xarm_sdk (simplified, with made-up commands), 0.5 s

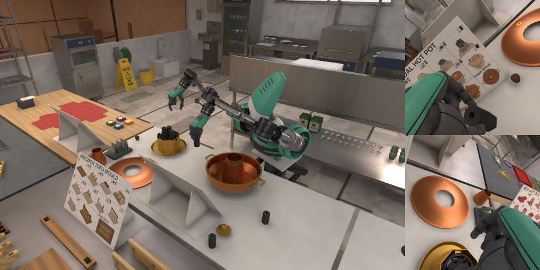R 542 -355 337, 1 0 -100, 98 -17 1, 28, tips 15 17 124, 15 77 125, 7 43 74, -10 40 66, -21 39 60. L 552 -109 253, 1 1 -100, -98 -17 -1, 14, tips 14 -26 124, 15 -66 125, 6 -45 62, -10 -43 56, -22 -42 51. Base. Camera 1239 993 981, -48 -73 -48, -83 55 0
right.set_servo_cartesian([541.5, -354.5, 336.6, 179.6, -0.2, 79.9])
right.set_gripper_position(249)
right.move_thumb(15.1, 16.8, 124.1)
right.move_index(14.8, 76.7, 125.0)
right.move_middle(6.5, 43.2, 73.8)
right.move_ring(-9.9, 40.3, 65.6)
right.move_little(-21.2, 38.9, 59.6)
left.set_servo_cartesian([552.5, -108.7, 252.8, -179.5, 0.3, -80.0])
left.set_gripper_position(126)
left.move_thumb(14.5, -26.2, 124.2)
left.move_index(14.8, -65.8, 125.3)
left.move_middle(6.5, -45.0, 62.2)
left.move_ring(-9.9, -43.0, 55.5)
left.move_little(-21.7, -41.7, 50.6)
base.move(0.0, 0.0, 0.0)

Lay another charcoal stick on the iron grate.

right.set_servo_cartesian([541.7, -349.6, 338.0, 179.6, 0.1, 80.0])
right.set_gripper_position(255)
right.move_thumb(15.2, 17.0, 124.0)
right.move_index(14.8, 76.2, 125.0)
right.move_middle(6.5, 43.2, 73.9)
right.move_ring(-9.9, 40.4, 65.4)
right.move_little(-20.9, 39.0, 58.7)
left.set_servo_cartesian([552.8, -104.2, 253.3, -179.5, 0.0, -79.9])
left.set_gripper_position(0)
left.move_thumb(15.3, -40.1, 120.5)
left.move_index(16.8, -52.3, 121.8)
left.move_middle(6.5, -44.7, 62.4)
left.move_ring(-10.2, -42.4, 56.0)
left.move_little(-21.1, -41.2, 51.5)
base.move(8.9, -36.8, -5.1)
